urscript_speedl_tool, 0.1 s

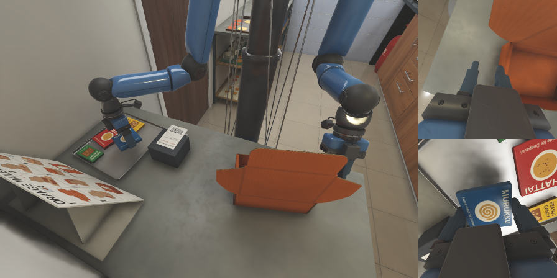R -341 549 528, 0 100 1, -67 0 74, 88. L 354 487 303, -6 90 -42, -99 0 14, 35. Base. Camera 610, -1 73 68, 100 2 0

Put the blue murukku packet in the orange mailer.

speedl(in_tool([0.000, 0.000, -0.005, 0.00, 0.00, 0.00]), a=5) # right
rq_move(22) # right
speedl(in_tool([0.000, 0.000, 0.000, 0.00, 0.00, 0.00]), a=5) # left
rq_move(161) # left
set_base([0.000, 0.000, 0.00])
